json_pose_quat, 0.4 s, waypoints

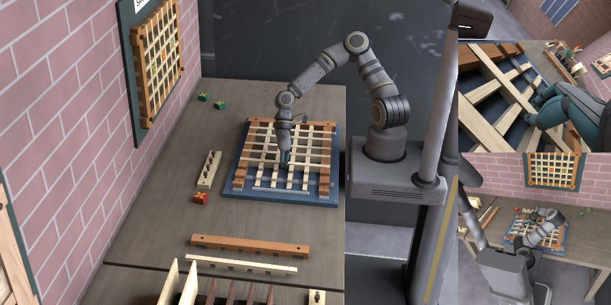R 396 90 24, 1 0 -100, -5 100 0, 8, tips 13 29 104, 16 50 105, 4 50 105. Base. Camera 275 1659 1072, 17 -83 -54, -98 -18 -2
{"arm": {"position": [0.396, 0.090, 0.024], "rotation": [0.004, -0.027, 1.000, -0.002], "gripper": 0.008, "thumb": [0.013, 0.029, 0.104], "index": [0.016, 0.050, 0.105], "middle": [0.004, 0.050, 0.105]}, "base": [0.000, 0.000, 0.000]}

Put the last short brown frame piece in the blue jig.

{"arm": {"position": [0.395, 0.090, 0.015], "rotation": [0.004, -0.026, 1.000, -0.002], "gripper": 0.000, "thumb": [0.017, 0.060, 0.088], "index": [0.017, 0.030, 0.095], "middle": [0.004, 0.037, 0.099]}}
